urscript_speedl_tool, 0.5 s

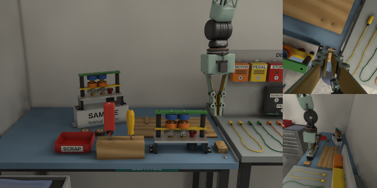R 322 433 1200, 2 99 -11, 98 0 19, 9. Camera 563, 0 29 96, 100 0 0

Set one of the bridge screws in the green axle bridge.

speedl(in_tool([-0.025, -0.043, -0.070, -0.12, -0.57, -0.38]), a=5)
rq_move(247)
